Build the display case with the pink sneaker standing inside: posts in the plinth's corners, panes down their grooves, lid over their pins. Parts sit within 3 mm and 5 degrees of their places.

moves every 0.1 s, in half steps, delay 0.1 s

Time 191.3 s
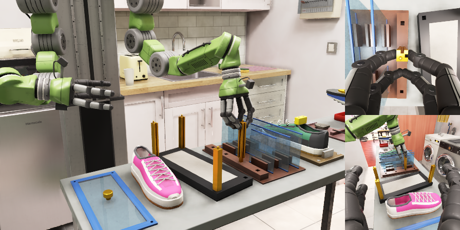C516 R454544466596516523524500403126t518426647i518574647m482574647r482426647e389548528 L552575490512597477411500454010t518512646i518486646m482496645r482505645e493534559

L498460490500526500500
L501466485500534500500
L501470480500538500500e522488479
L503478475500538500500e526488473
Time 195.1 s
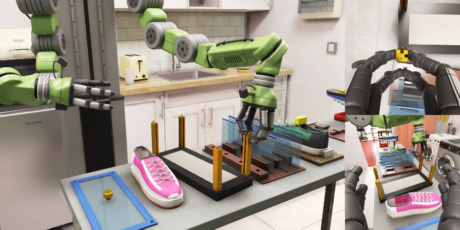C516 R454544466596516523524500403126t518426647i518574647m482574647r482426647e389548528 L555578461480597484442501582010t518512645i518486646m482496645r482505645e518518529

L498530505
L495532504
L497528503
L498524505t500472484
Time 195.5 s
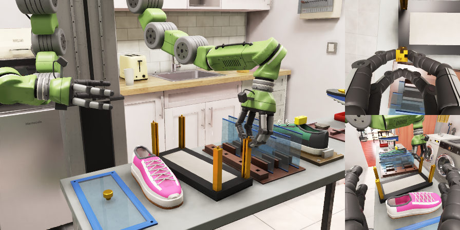C516 R454544467596516523524500403126t518426647i518574647m482574647r482426647e389548528 L555581461480596483442503582010t519511645i518486645m482496645r482505645e518519530

L498516505t500471483
L497506503
L499500503
L499498503
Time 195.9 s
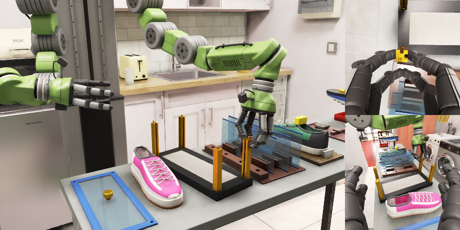C516 R454544466596516523524500403126t518426647i518574647m482574647r482426647e389548527 L555581461480596483442502582010t519512645i518486645m482496645r482505645e518519530

hold
hold
L496500506
L496500506
